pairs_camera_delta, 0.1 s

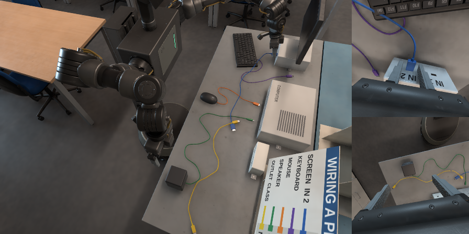R -44 112 753, 10 52 85, 37 -81 45, 110. L 616 -400 1314, 32 58 75, 37 -80 47, 39. Base. Camera 1868, -10 -52 -85

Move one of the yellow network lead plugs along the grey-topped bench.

R: position x=-8 y=+5 z=+5 rotation rx=+1.8 ry=+1.9 rz=+0.4 | L: position x=+0 y=+0 z=+0 rotation rx=+0.1 ry=+0.0 rz=+0.0 | base forward=+0 left=+0 turn_left=+0.0
